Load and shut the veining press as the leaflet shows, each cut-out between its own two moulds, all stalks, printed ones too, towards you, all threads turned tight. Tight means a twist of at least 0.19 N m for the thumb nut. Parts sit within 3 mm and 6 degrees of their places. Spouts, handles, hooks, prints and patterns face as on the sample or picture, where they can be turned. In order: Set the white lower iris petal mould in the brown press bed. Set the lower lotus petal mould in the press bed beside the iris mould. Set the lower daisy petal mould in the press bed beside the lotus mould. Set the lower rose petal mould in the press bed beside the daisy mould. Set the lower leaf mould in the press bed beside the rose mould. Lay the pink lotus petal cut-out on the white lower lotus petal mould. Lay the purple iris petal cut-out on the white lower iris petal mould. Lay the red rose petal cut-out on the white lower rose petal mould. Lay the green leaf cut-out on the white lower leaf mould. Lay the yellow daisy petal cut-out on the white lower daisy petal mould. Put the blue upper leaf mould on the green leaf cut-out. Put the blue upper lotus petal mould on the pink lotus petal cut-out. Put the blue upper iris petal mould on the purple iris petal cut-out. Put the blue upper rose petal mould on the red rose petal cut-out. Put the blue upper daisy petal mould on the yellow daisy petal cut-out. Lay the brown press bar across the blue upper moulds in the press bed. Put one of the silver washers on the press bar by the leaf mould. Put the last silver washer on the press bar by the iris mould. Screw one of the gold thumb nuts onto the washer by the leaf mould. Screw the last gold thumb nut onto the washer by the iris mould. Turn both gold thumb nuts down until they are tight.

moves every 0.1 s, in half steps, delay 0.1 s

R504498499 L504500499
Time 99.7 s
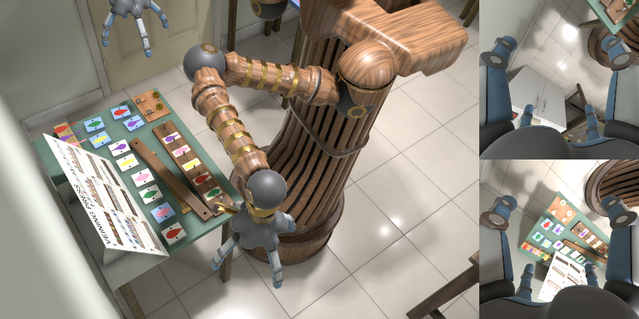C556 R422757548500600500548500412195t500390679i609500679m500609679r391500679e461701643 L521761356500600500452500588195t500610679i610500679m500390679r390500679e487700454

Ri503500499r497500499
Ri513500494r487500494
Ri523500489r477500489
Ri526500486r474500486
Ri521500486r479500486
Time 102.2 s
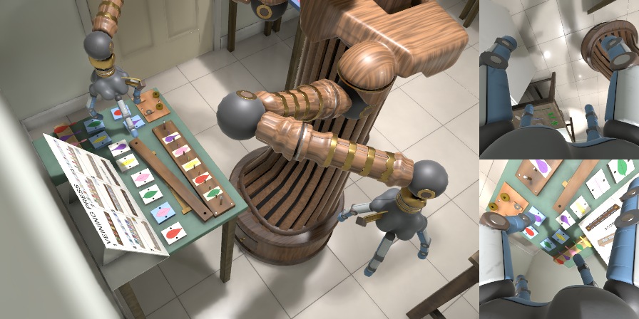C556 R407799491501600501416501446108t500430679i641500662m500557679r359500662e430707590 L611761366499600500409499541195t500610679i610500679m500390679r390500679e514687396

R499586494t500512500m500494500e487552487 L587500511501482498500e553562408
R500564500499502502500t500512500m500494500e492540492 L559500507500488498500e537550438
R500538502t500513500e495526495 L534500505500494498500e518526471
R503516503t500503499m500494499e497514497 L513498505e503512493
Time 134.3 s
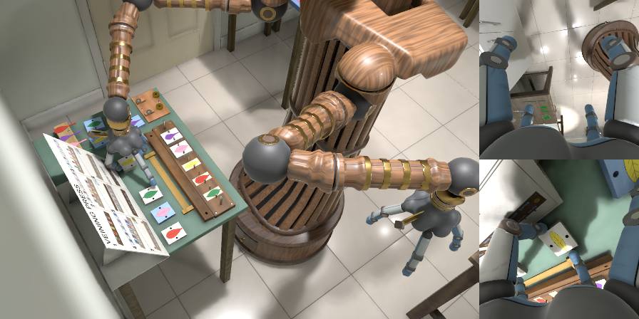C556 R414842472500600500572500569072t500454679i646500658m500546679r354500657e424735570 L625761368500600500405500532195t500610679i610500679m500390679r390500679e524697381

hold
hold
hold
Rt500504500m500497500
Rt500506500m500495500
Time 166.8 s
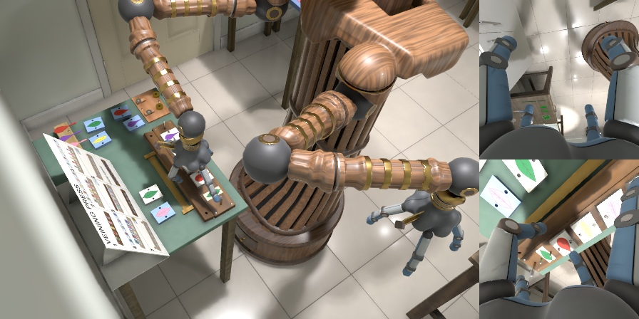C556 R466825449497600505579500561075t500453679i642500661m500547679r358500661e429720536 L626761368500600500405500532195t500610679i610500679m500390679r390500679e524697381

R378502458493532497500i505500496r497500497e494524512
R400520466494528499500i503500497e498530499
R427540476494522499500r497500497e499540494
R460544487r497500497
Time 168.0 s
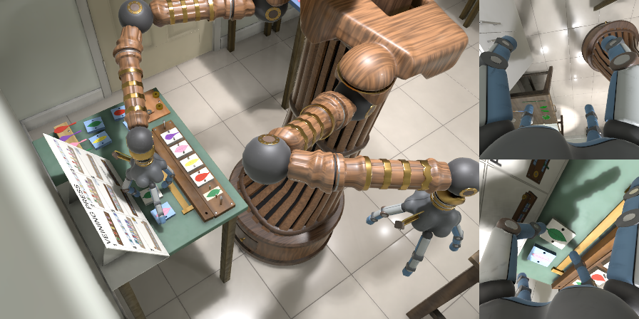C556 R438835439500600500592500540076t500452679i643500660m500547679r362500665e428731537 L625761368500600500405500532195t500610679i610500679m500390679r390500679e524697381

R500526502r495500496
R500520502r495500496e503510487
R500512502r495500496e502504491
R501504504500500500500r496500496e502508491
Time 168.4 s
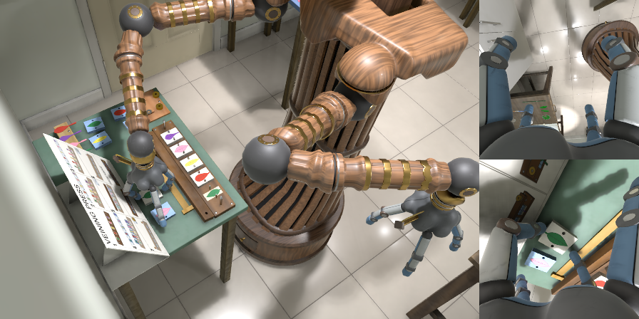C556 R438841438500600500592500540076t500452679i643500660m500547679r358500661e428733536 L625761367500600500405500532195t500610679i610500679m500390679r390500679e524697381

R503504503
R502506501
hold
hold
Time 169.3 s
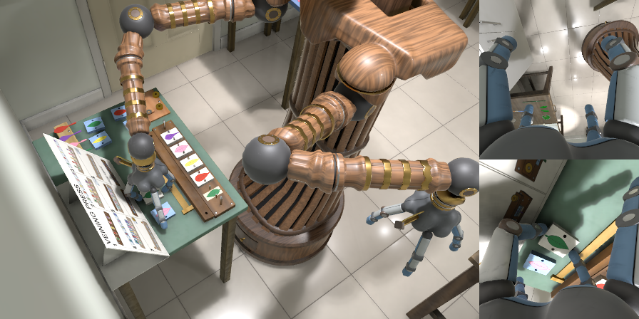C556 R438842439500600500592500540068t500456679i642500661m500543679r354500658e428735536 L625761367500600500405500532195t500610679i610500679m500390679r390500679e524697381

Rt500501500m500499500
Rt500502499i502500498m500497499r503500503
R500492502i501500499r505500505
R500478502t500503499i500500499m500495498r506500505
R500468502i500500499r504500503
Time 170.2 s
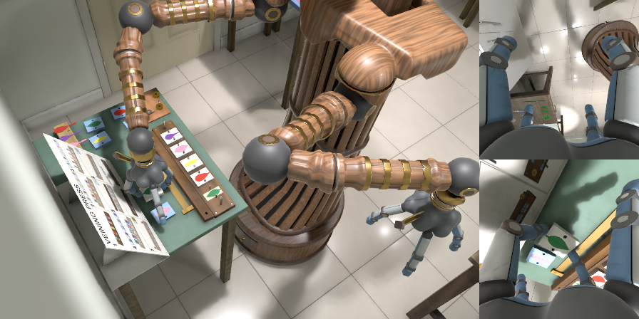C556 R438836439500600500592500540065t500457679i636500666m500542679r361500663e428731537 L626761368500600500405500532195t500610679i610500679m500390679r390500679e524697381

Ri505500496r498500498
hold
R504490501500506500500
R509476502500514500500e501482498
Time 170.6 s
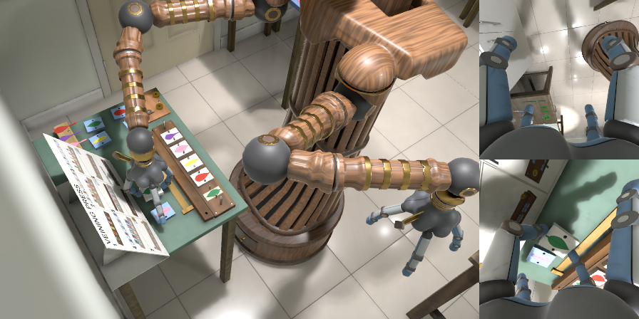C556 R438836439500600500592500539065t500457679i637500665m500542679r363500665e428731537 L625761367500600500405500532195t500610679i610500679m500390679r390500679e524697381

R521468503500532500500e503474493
R538470504500556500500e503482493
R546476502500574500500e504488489
R550482503500580500500e505486487
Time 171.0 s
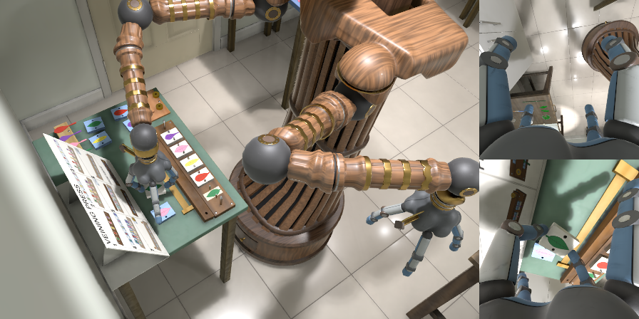C556 R444830439500600500600500508065t500457679i637500665m500542679r363500665e428726536 L626761368500600500405500532195t500610679i610500679m500390679r390500679e524697381

R550488503500580500500e505486487
R550492505500580500500e505496485
R550494503500580498500e505496485
R550498503500580498500e506496482
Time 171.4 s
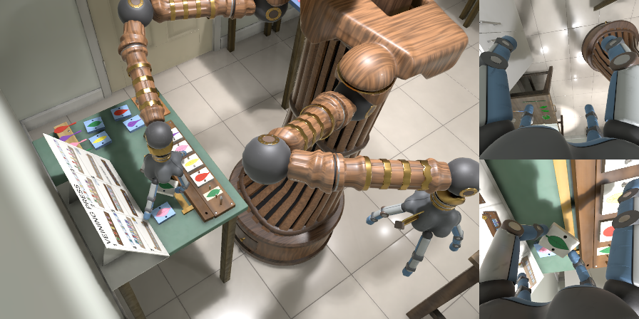C556 R455828439499600500586500449065t500457679i637500665m500542679r363500665e429723534 L625761367500600500405500532195t500610679i610500679m500390679r390500679e524697381

R550498503500582500500e506496482
R552496504500582500500e506498482
R550496505500580498500e506498482
R550498503500580498500e506498482
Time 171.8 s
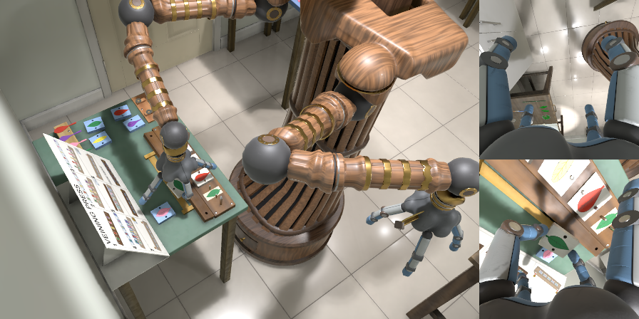C556 R466828439499600500540500409065t500457679i637500665m500542679r363500665e431721530 L625761367500600500405500532195t500610679i610500679m500390679r390500679e524697381

R550498503500580498500e510500473
R550498503500580500500e510500473
R550498503500580500500e509504475
R550500505500580498500e509502477
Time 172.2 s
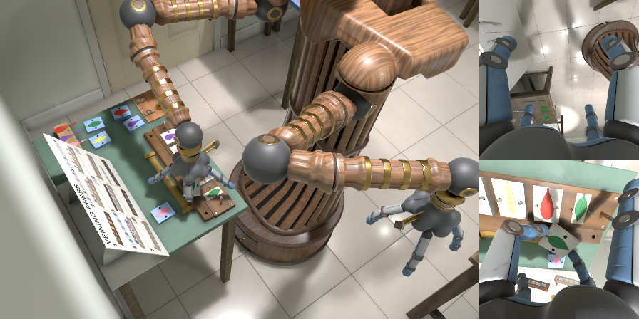C556 R476828439499600500480500402065t500457679i637500665m500542679r363500665e432720525 L625761367500600500405500532195t500610679i610500679m500390679r390500679e524697381

R550500505500580498500e509502477
R548500503500578498500e511506475
R546502502500572498500e509508477
R538506504500560500500e510506479
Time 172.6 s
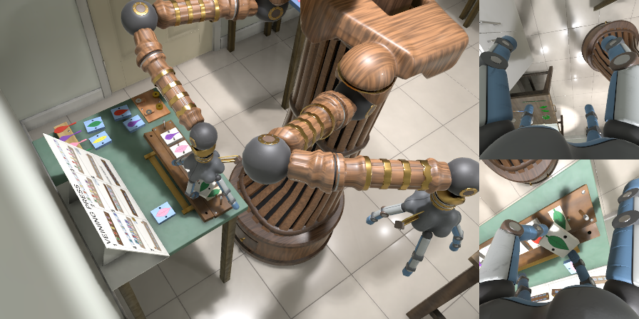C556 R487828439500600500429500430065t500457679i637500665m500542679r363500665e435720520 L625761368500600500405500532195t500610679i610500679m500390679r390500679e524697381

R528508504500542500500
R517510502500524498500
R507508503500510498500
hold
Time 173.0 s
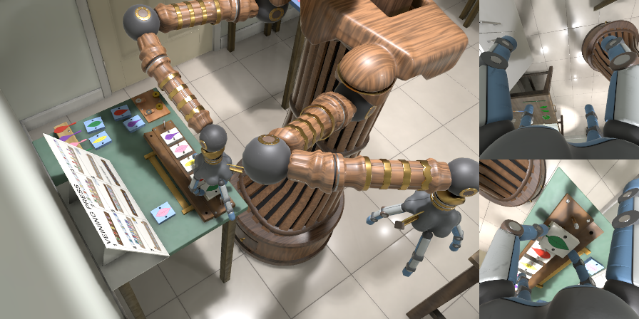C556 R492830439500600500412501453065t500457679i637500665m500542679r363500665e436722518 L626761367500600500405500532195t500610679i610500679m500390679r390500679e524697381

hold
R501498504500500500500
hold
hold
R500500502498502500500
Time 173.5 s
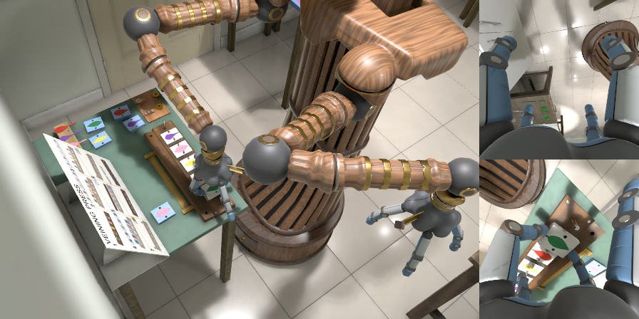C556 R492831439501600501412501453065t500457679i637500665m500542679r363500665e435722518 L626761367500600500405500532195t500610679i610500679m500390679r390500679e524697381

R500502502
R501510504
R501518504
R500522502
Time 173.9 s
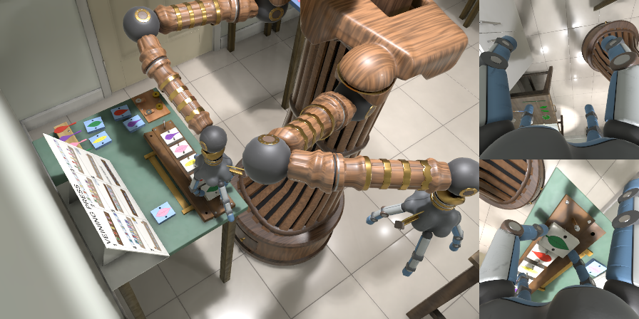C556 R492833439500600500411500454065t500457679i637500665m500542679r363500665e435724518 L626761368500600500405500532195t500610679i610500679m500390679r390500679e524697381

R502522501
R500518502e506508488
R500512502e503504493
R501506504
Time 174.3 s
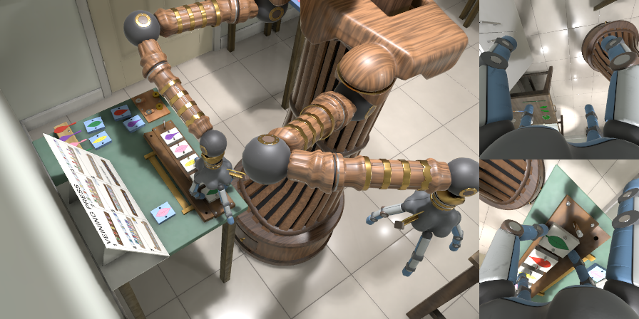C556 R492837439500600500411500454065t500457679i637500665m500542679r363500665e436725517 L625761367500600500405500532195t500610679i610500679m500390679r390500679e524697381

hold
hold
hold
Rm500497499r497500498
Rt500501500i501500499m500499500r499500499
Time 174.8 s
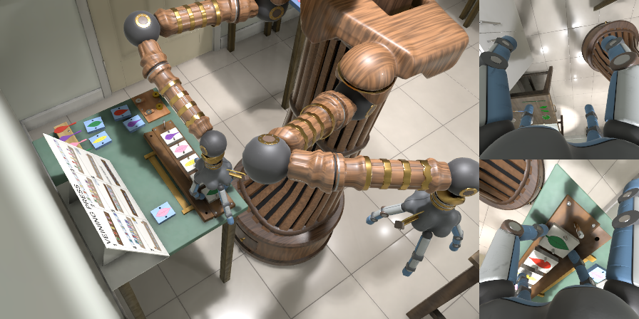C556 R492838439500600500411500454065t500457679i637500665m500542679r363500665e435726517 L625761368500600500405500532195t500610679i610500679m500390679r390500679e524697381

Rt500499500i501500500m500501500r501500500
Rt500498500m500501500r501500501
Rt500498500i501500499m500502500
Rt500497500m500503500
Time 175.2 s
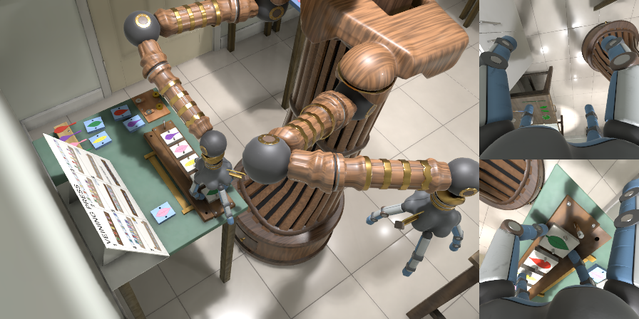C556 R492838439500600500411500454068t500456679i637500665m500543679r363500665e435726517 L625761367500600500405500532195t500610679i610500679m500390679r390500679e524697381

Rt500497500i499500501m500504500r501500500
Ri505500496r496500496
Ri506500495r494500495
Ri506500495r490500492
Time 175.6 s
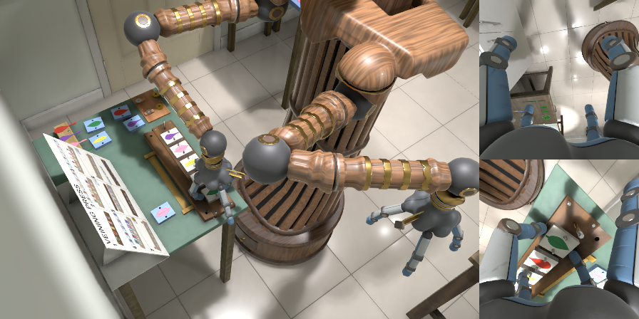C556 R492838439500600500411500454075t500453679i639500663m500547679r365500667e436726517 L625761367500600500405500532195t500610679i610500679m500390679r390500679e524697381

R500496502i504500496
R500482502i503500497r495500496
R502466501r496500497
R500462502
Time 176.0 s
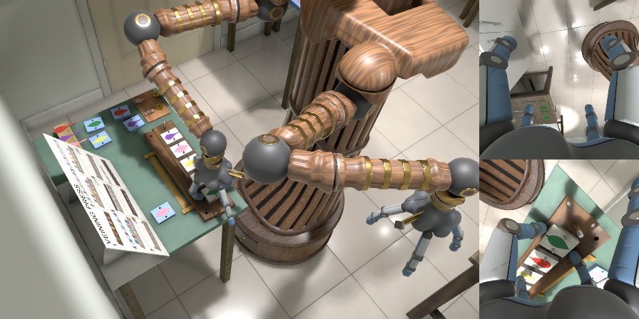C556 R492835439501600500411500454075t500453679i645500659m500548679r356500660e435724518 L625761367500600500405500532195t500610679i610500679m500390679r390500679e524697381

R499466502
R500480502
hold
R500498502
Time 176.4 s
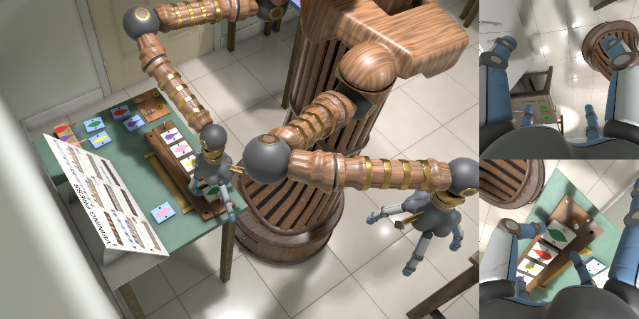C556 R492830439500600500411500454075t500453679i645500658m500548679r355500659e435722518 L626761368500600500405500532195t500610679i610500679m500390679r390500679e524697381

hold
R501498504
hold
hold
hold
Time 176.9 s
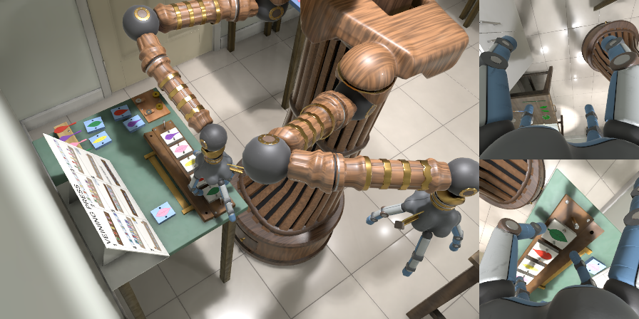C556 R492830440500600500411500454075t500453679i645500658m500548679r355500659e435722518 L625761367500600500405500532195t500610679i610500679m500390679r390500679e524697381

R501500504
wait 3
R488492511t500506500m500494500e498490509
R472488523t500512500m500488500
R448486541t500513500m500487500
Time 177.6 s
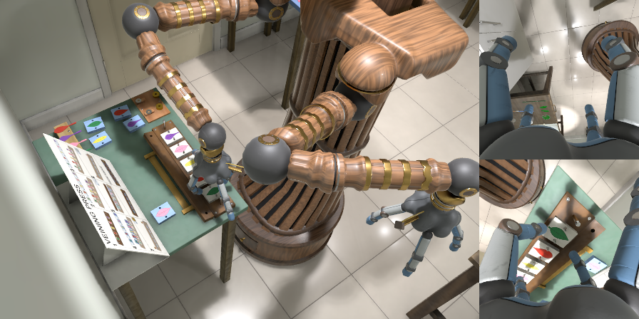C556 R489829442500600500411500454064t500459679i645500658m500542679r355500659e434720522 L626761367500600500405500532195t500610679i610500679m500390679r390500679e524697381

R427488556t500513500m500487500e474486574
R409492566t500513500m500487500e473484588
R399494568500496502500t500513499m500487499e473488598
R394496565500478502500t500511499m500487499e480492593
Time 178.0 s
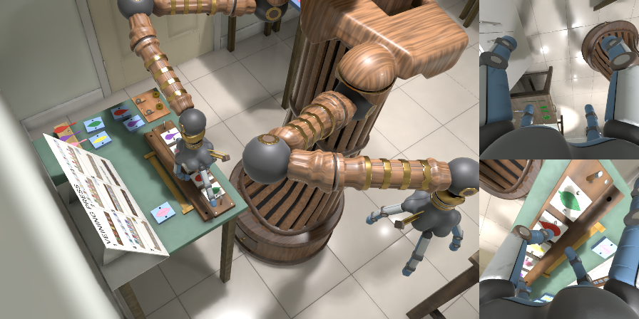C556 R470827455500600499412500453031t500476679i645500658m500526680r355500659e428716541 L625761368500600500405500532195t500610679i610500679m500390679r390500679e524697381

R394498564502458500500t500508496i498500502m500488494r500501500e484494592
R393498560502446500500t500501500i501500500m500498500r499500499e489500585
R390498558500442502500t500501500m500497499e494498579
R389500554500442502500t500511494i497500503m500483491r501500501e496502573
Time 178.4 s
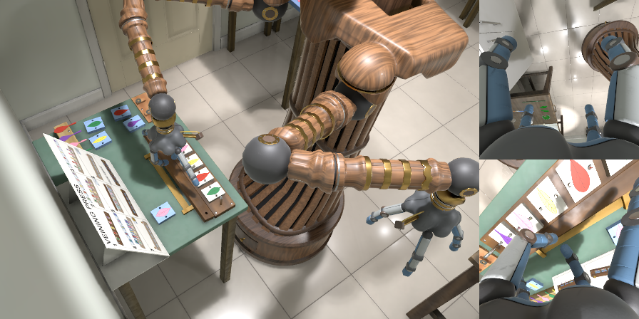C556 R447827468500600500436500424017t500482678i646500657m500518678r356500659e426715561 L626761368500600500405500532195t500610679i610500679m500390679r390500679e524697381

R387498553500442502500t500500501i499500500m500501501r498500498e498508564
R386498549500442502500t500502500i500500499m500497499r499500499e499512558
R386500547500442502500t500509495i499500501m500488492r502500501e500514545
R385502545500442502500t500499500i504500496m500501501r498500498e501516539
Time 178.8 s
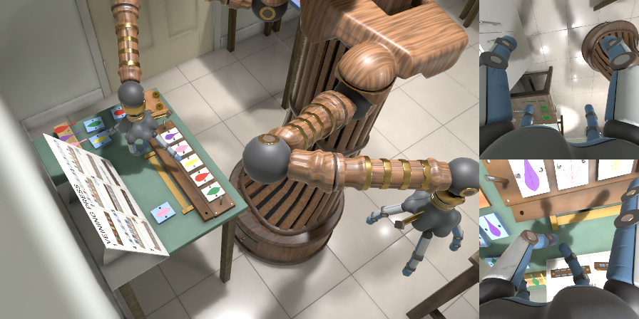C556 R422827478500600500474500403000t500489675i640500663m500509673r358500661e426717575 L625761368500600500405500532195t500610679i610500679m500390679r390500679e524697381

R385502543500444502500t500504498i502500498m500494497r499500499e500520529
R384500541500446502500t500494504i505500495m500510506r494500495e499526521
R383502537500446502500t500501500i503500497m500501500r497500497e498526509
R383504535500446502500t500494503i505500496m500509505r495500496e497526497
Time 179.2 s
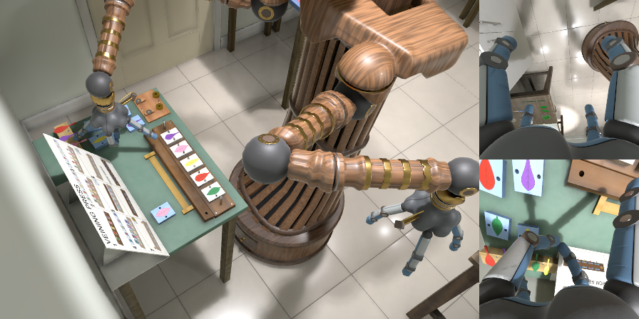C556 R396827487501600500516500401005t500487676i639500663m500512675r357500660e426722581 L625761368500600500405500532195t500610679i610500679m500390679r390500679e524696380

R386504532500448502500t500496502r497500497e495534489
R399506525499456502500e496530484
R417508521499464504500i504500496e495528477
R443508513501474504500
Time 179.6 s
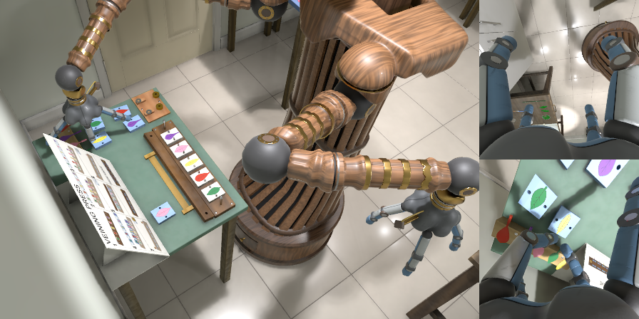C556 R373829493501600500548499412014t500483678i644500660m500517678r354500658e425728579 L625761368500600500405500532195t500610679i610500679m500390679r390500679e524697380

R465506508500484502500i503500497
R486506503i505500496
Ri503500497
Ri502500498
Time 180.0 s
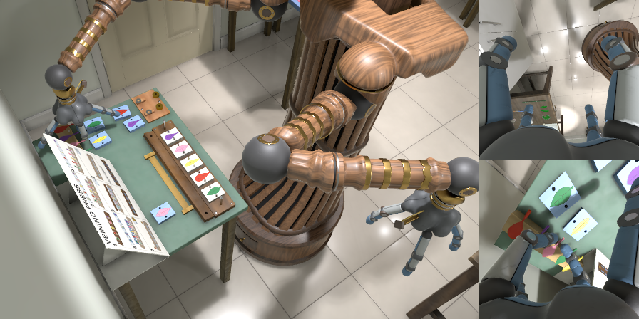C556 R368830494501600500554499416014t500483678i645500658m500517678r354500657e425730578 L625761368500600500405500532195t500610679i610500679m500390679r390500679e524696380

R502498500500500502500
R502500500
R503508493500498502500
R503518487499496502500
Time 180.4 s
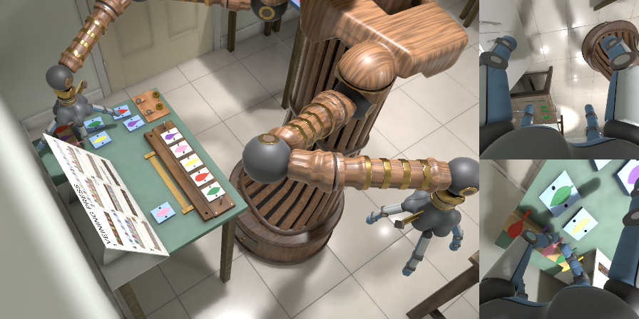C556 R369831494500600500555500416014t500483678i646500658m500517678r354500657e425730577 L625761368500600500405500532195t500610679i610500679m500390679r390500679e524696380

R505524487498496500500
R504526491500498500500
R503522497500498500500
R502516500
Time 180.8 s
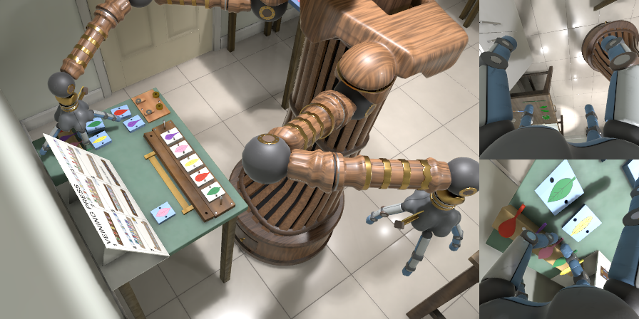C556 R369837491500600500557500418014t500483678i646500658m500517678r354500657e424734575 L625761368500600500405500532195t500610679i610500679m500390679r390500679e524696380

hold
R502500501
hold
hold
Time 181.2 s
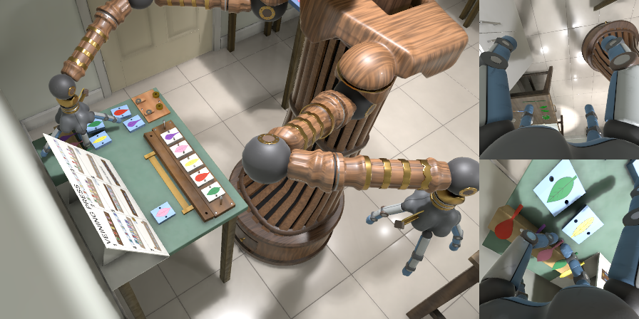C556 R369838491500600500557500418014t500483678i646500658m500517678r354500657e424735575 L625761368500600500405500532195t500610679i610500679m500390679r390500679e524696380

hold
hold
hold
R502498500
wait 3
Rt500504500m500496500
hold
